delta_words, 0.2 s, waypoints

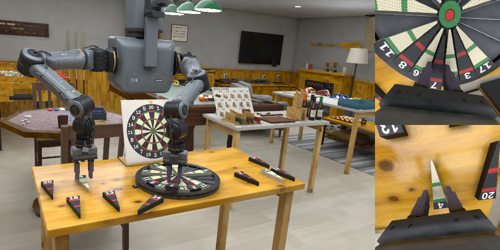R -381 542 1291, 0 100 0, -86 0 -51, 42. L -17 536 1296, 1 100 -2, 99 -1 -12, 31. Base. Camera 586, 2 23 97, 100 -7 0

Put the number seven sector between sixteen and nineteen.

R down 9 tipaway 0 L right 1 down 2 away 8 tipaway 0 close 4 B500500500
